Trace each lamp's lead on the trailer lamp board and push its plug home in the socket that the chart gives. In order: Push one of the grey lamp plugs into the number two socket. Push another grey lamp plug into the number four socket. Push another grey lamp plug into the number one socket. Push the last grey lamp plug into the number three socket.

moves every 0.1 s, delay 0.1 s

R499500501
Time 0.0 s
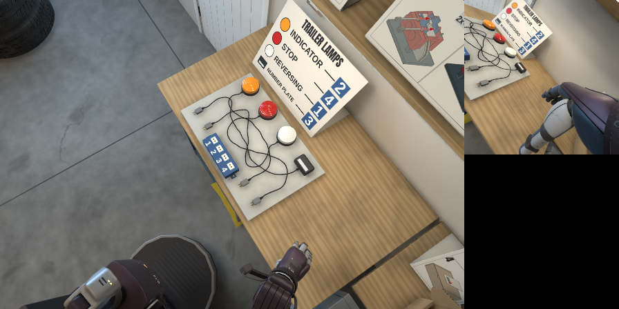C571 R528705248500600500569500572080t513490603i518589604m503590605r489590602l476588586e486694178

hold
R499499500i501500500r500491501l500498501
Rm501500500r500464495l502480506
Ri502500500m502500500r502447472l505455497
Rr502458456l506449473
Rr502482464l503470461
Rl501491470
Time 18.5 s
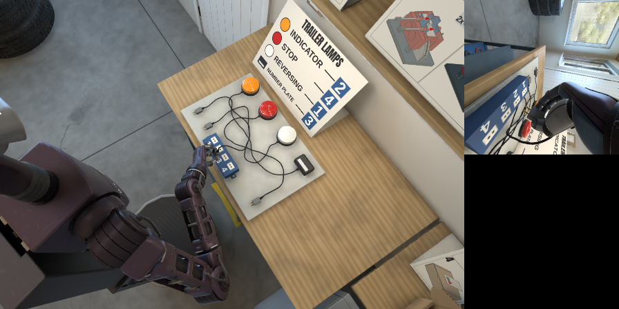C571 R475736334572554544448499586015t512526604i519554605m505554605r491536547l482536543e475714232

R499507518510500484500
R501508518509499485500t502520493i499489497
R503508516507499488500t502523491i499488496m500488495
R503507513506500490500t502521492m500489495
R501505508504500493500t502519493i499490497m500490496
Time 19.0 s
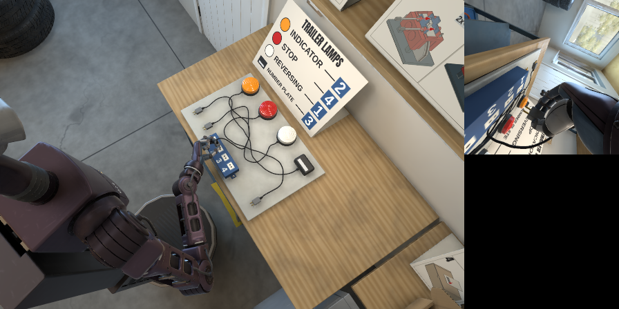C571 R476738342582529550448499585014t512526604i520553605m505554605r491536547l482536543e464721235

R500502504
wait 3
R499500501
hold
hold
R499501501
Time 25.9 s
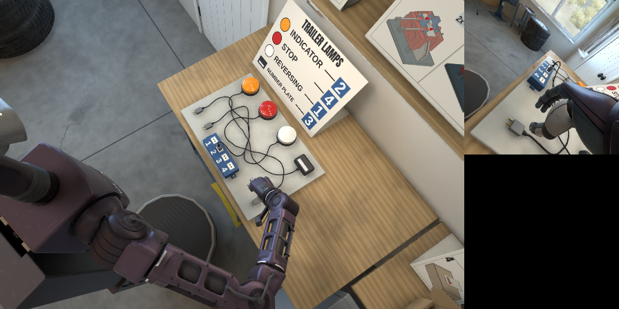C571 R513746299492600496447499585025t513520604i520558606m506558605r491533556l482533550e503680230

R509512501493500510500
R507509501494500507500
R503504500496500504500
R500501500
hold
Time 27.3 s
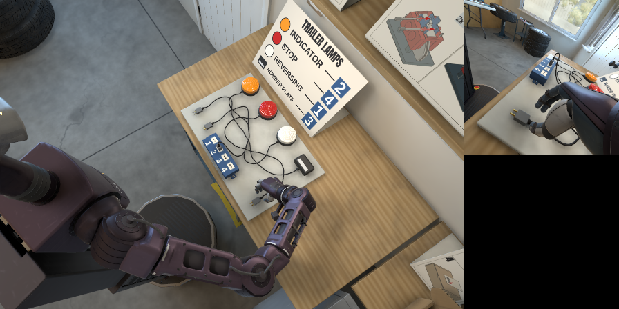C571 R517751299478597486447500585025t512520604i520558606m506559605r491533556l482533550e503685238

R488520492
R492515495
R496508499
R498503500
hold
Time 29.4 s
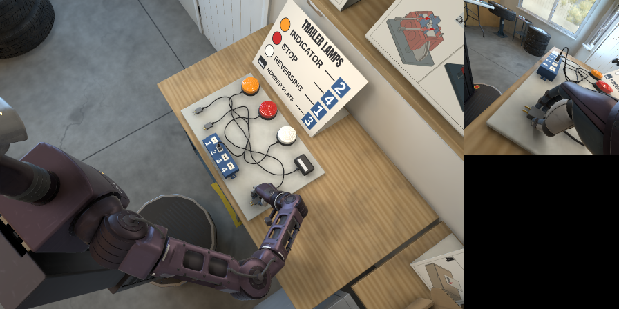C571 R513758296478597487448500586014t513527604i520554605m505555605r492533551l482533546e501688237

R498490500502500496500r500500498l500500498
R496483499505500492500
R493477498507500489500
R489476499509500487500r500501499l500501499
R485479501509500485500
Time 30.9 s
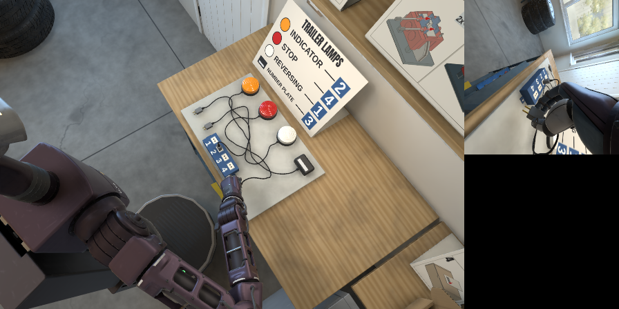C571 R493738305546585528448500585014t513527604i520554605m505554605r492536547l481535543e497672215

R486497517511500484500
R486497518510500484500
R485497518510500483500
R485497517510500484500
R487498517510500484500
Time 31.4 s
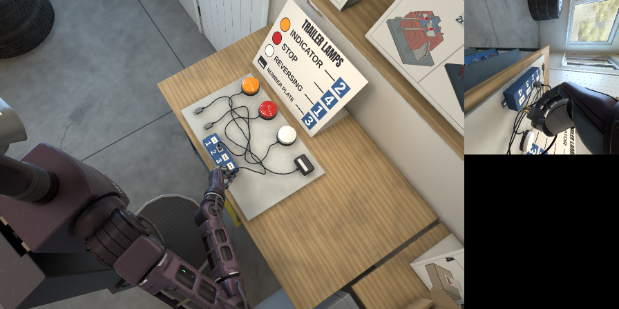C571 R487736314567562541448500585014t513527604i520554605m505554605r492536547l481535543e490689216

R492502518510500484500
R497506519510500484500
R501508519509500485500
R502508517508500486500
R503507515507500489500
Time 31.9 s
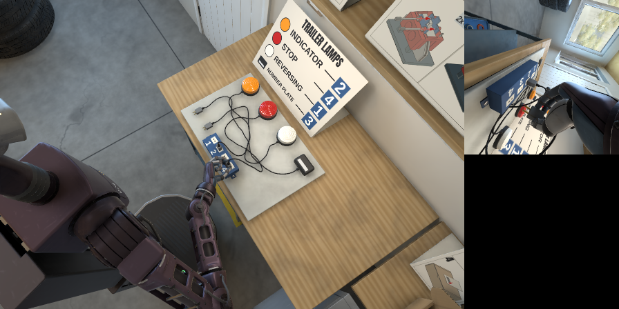C571 R486738323580535549448500585014t513527604i520554605m505554605r492536547l481535543e477705219

R502506511505500492500
R500504506503500495500t504526489i497484494
hold
R499500501
hold
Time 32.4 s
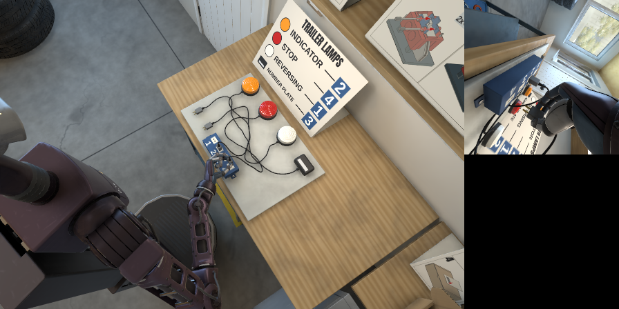C571 R487739326583526550448500585014t514527604i519554605m504553604r492536547l481535543e472710220

hold
hold
R500507500
R500514500t502527488m500488495
R500515500
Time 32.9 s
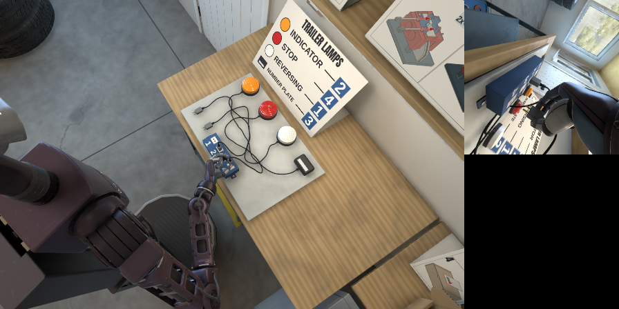C571 R487742326582526550448500585014t514527604i519554605m504553604r492536547l481535543e470711220

R500512500
R499509501
R499507501
R499506501t501526488i499485494
R499505501
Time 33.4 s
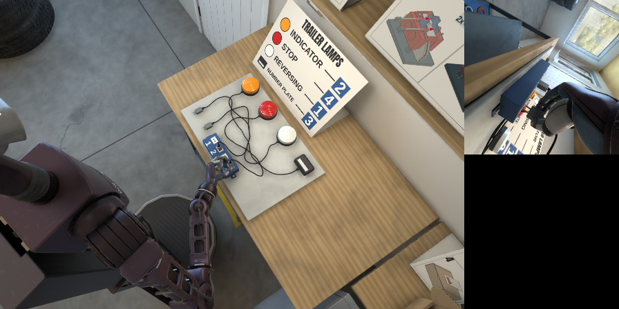C571 R487747326582526550448500585014t513527604i519554605m505553605r492536547l481535543e466713221

R500503501
hold
R500501500499500500500
hold
hold
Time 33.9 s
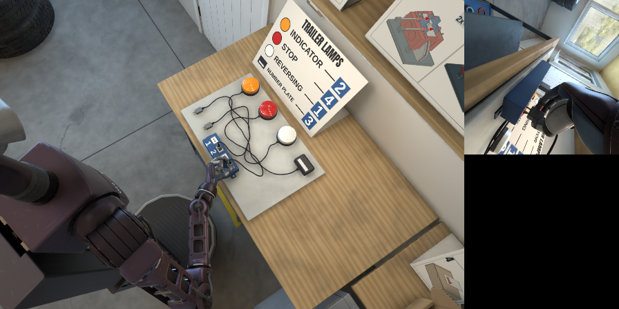C571 R487747326582526550448500585014t512527604i519553605m505554605r492536547l481535543e466713221

hold
R501503501502500501500e496501500
R501506500504500502500
R500508499506500504500
R500509499507500505500
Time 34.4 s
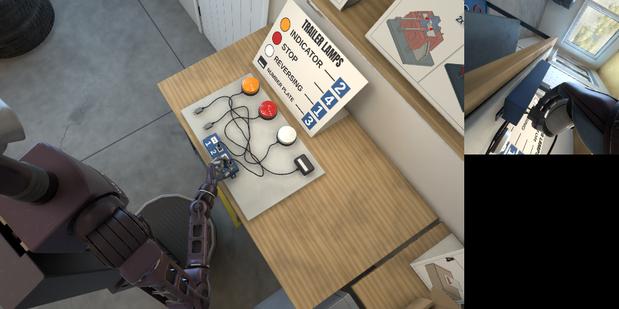C571 R487748326582525552448494585014t511527604i519553605m505554605r492536547l481535543e462715221

R501510499508500506500
R502510499507500506500
R502510500503500503500t507525489m500485493
R501509500498500500500
R500508501494500497500t511524490
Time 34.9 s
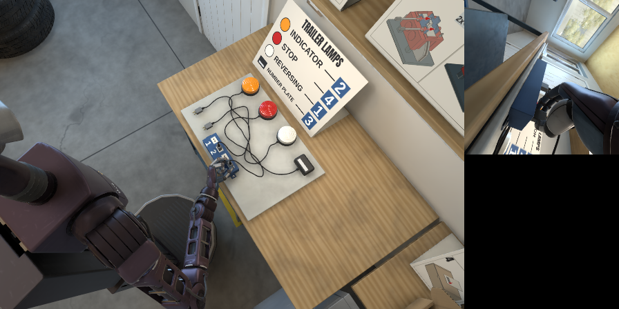C571 R487751325580525554448483584013t506528603i519553605m505555605r492536547l481535543e461716221

R500506501492500496500
R500505501493500497500t512525489e481507500
Re489504500
hold
hold
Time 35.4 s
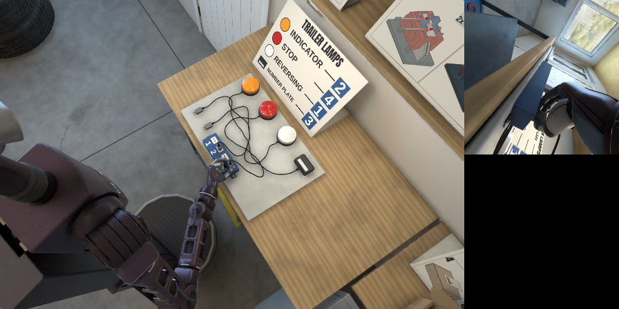C571 R487751325581525552448492585014t508528603i519553605m505555605r492536547l481535543e455718221

R500504501498500500500t506513496i499492498m500492497
R500502501497500499500t500499500i500499500m500499500
R500501501496500499500t500498500i500502500m500502500e498501500
R500500502496500498500t500497500i500504500m500504500e504499500
R500498502496500498500t501497500
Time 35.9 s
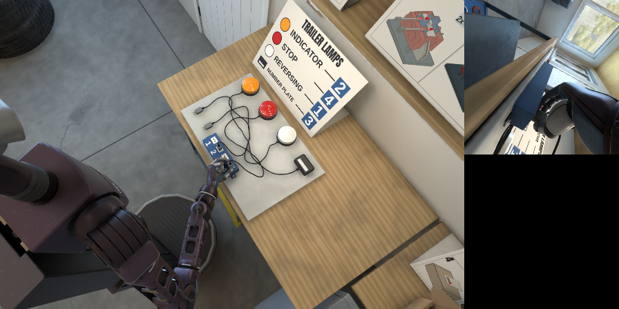C571 R487751325582526551448496585019t507525604i519556605m505557605r492536547l481535543e454718221

R498497501496500498500
R492494497495500502500t501497500i501500500m500499500r500500501l500500501
R485490493495500507500t503497501m500499500r500499503l500498502
R482488495493500511500t503498501l501498505
R482487500492500513500t503499501r500499505l500499503
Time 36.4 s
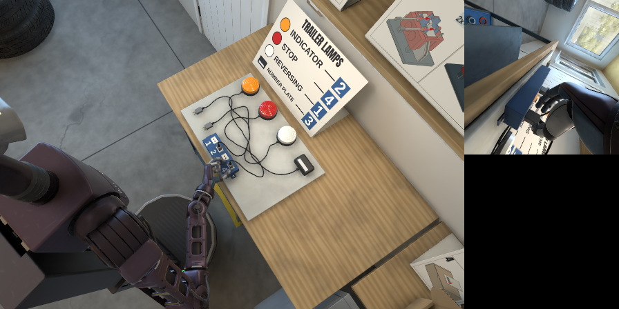C571 R482747323580536549448500585025t510520604i520558605m505558605r492535549l482534545e467712219

R484486509490500515500i500501500l500500501
R487487515490500516500r500500503l500500501
R488487517490500516500t501500500
R488488517490500516500r500500502
R487488518490500516500l500500501
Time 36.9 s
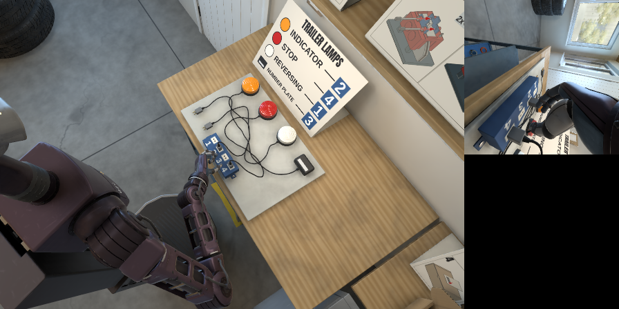C571 R475742330566564540449500586025t512520605i520559605m505558605r492534554l482533548e481709230

R488489520490499516500l500500501
R491493525490499516500l501499502
R494498530490500516500
R495500533490500516500
R495500535490500516500
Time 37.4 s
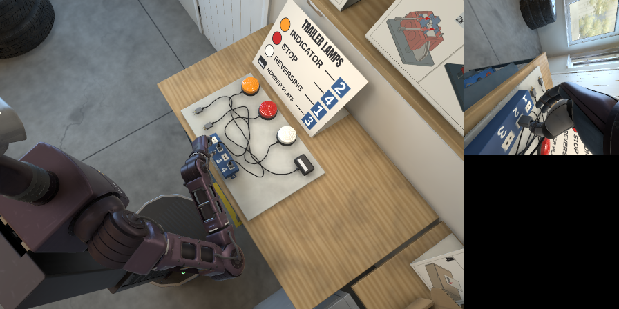C571 R471740342544585527448500585025t512520605i520559605m505558605r492534555l482532550e487710250

R495501535490500516500
R496501535490500516500
R496501535490500516500
R496501534491501515500
R497503532491501515500
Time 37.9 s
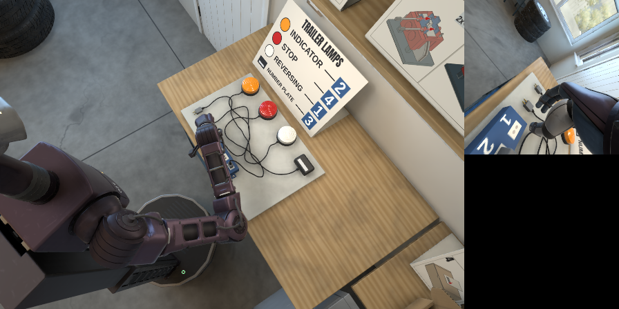C571 R468741360518598510448500586025t512520605i520559605m505558605r492534555l482532550e488707273

R498506528491500515500
R502510522490500516500
R505514517491500515500
R506515513491500514500
R505515511492500513500
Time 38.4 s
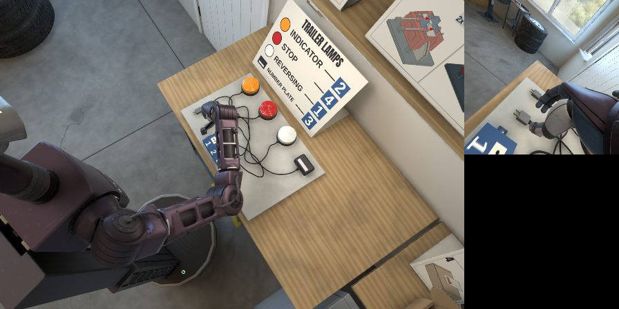C571 R469747371490599494448500585025t512520605i520559605m505558605r492534555l482532550e485704289

R504512509494501511500
R503509507495501508500e496492517
R501505504
hold
R499500499500500500500
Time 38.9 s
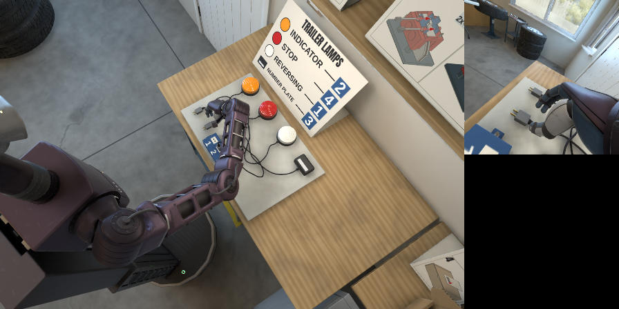C571 R471751374478597487449500586025t512520605i520559605m505558605r492534555l482532550e483701296

R499499499
hold
R495504498t500497500i500503500m500503500
R490514494
R488519493
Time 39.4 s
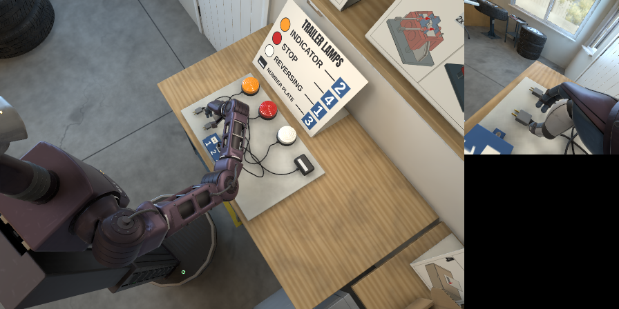C571 R469753372478596486448500586029t512518605i520561605m505560605r492534555l482532550e482703295

R491517495
R494512497
hold
hold
hold
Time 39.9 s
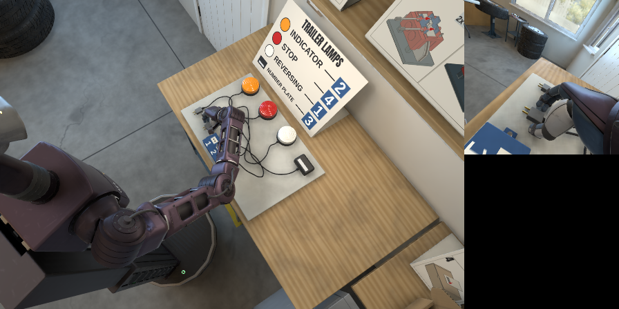C571 R467758371478597487448500586031t512517605i520561605m505561605r492534555l482532550e480705294

Rt500507500i500495500m500495500
hold
Rt500506500i500495500m500495500
Rt500505500i500495500m500495500
Rt500505500i500495500m500495500
Rt500500499i500495500m501500500
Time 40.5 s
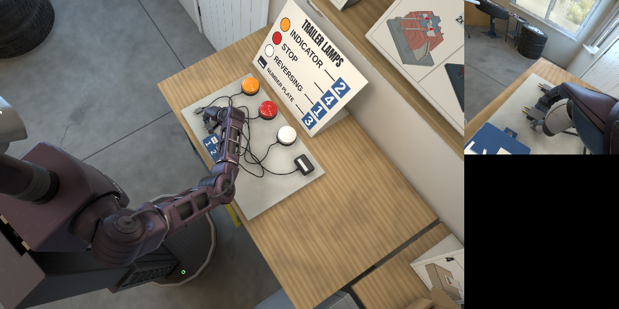C571 R467758371478597487449500586017t512524605i520554605m505555606r492534555l482532550e480705294

Rt501508497i499498499m500497498
Rt502520493i498493497m500492496r500500498l500501499
Rt503529488i498489495m499487494l500500498
Rt503529487i498486495m499486494r500500498
Rr500500498l501500498
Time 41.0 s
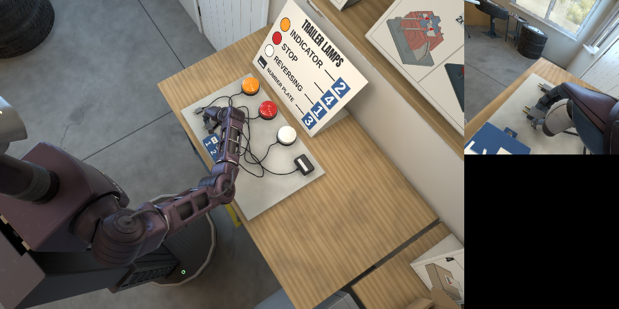C571 R467758371478597487449500586014t513527604i520554605m505554605r492534553l482533548e480705294

Rt503527488r500500498l501501498
R498495500501500498500r500500498
R497487499504500494500r500500498l500500498
R496480497506500490500
R494476494508500488500r500500498l500500498
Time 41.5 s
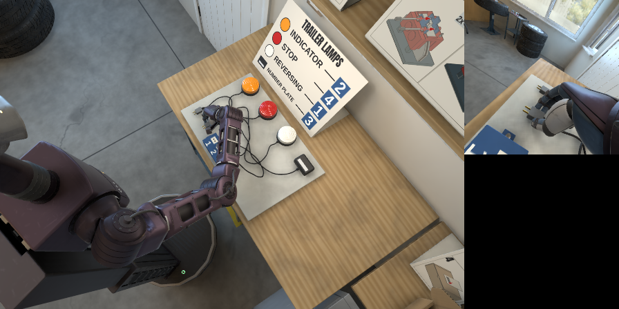C571 R467754371485598491449500586014t513527604i520554605m505554605r492534550l483533545e483705290

R492476491509500486500
R490481489509500485500
R490485487509500485500r499501498l500501499
R490486486510500485500
R490486486510499484500
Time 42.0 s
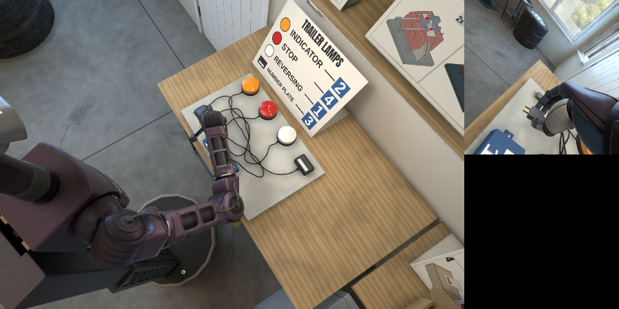C571 R464744365512599507449500586014t513527604i520554605m505554605r491535548l482534543e487707279

R489486486510499484500
R491488487509500485500
R493490488509500485500
R496494489509500484500
R499496490510500484500
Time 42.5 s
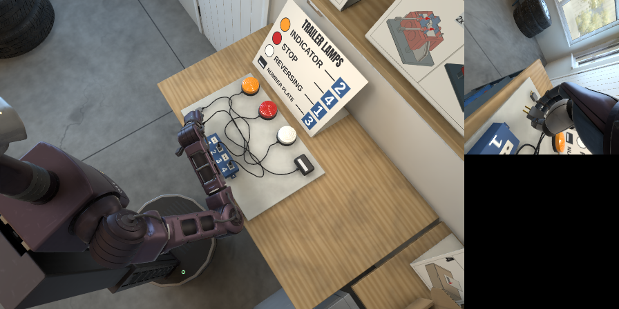C571 R461738359539589524448500586014t513527604i520554605m505554605r491535547l482534543e486710271

R500497490510500484500
R501497490510500484500
R501498490509500484500
R501498491509500485500
R501498491510500484500
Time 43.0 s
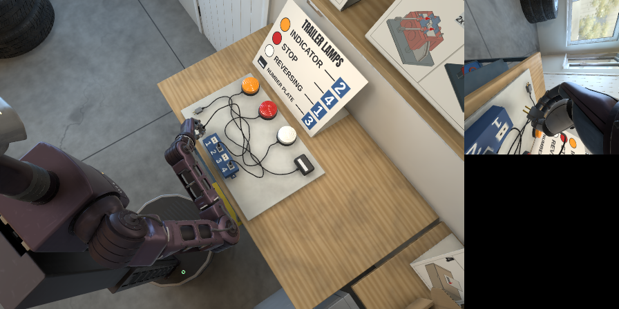C571 R463736354561570537448500586014t513527604i520554605m505554605r491535547l482534543e482714262

R502499491510500484500
R504501493510500484500
R508504496510500484500
R512507498509500485500
R513509500508500486500e498500488
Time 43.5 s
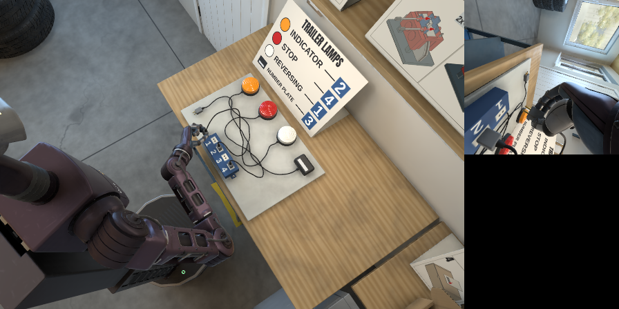C571 R467736351577543547448500586014t513527604i520554605m505554605r491535547l482534543e478717254

R512508501507500488500
R509507501506500490500
R506504501504500493500
R502502501
R500500501501500499500
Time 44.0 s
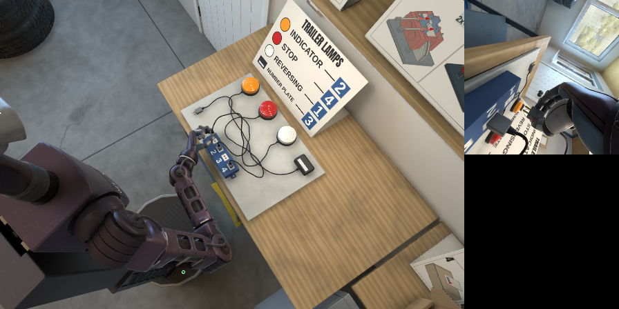C571 R472739352582526550448500586014t513527604i520554605m505554605r491535547l482534543e477717251

hold
R499500500
R499502500
R499508500
R499514500501499500500
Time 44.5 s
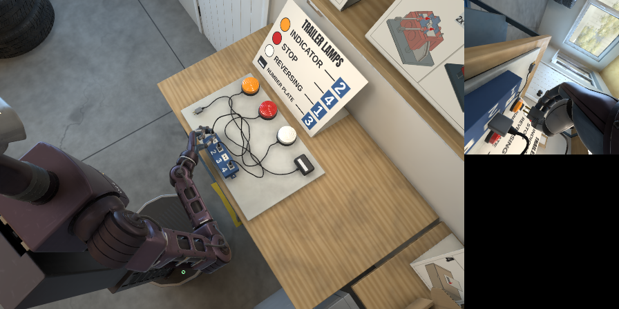C571 R472740351583526550448500586014t513527604i520554605m505554605r491535547l482534543e476718251

R499514500
R499512500
R499509500
R499507500t502526489r500501499l500501499
R499506501
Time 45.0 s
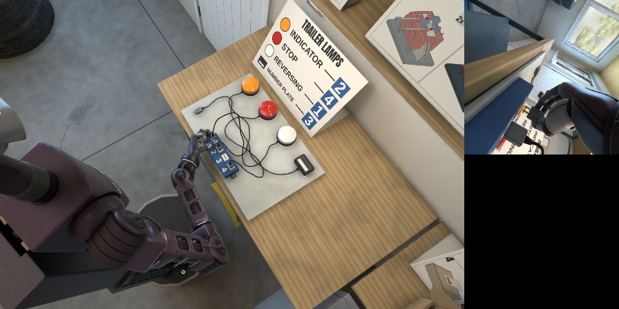C571 R471746351582525551447499585014t512527604i520554605m505554605r491535547l482535543e474719250

R499505501
hold
hold
R500501500
hold
